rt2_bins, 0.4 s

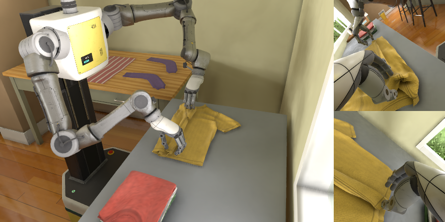R 618 -188 44, 0 0 -100, 100 6 0, 34, tips 14 26 134, 25 75 135, 7 76 135, -11 76 131. L 563 155 44, 0 0 -100, -1 100 0, 37, tips 14 -24 134, 25 -77 135, 7 -77 135, -12 -78 131. Base. Camera 969 -893 700, -39 76 -53, 90 43 -5

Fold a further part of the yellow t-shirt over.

0 130 128 149 128 128 132 163 128 126 128 128 129 128 128 130 128 128 130 128 130 128 150 128 128 142 162 128 128 128 128 127 128 128 128 128 128 127 128 128 128 128
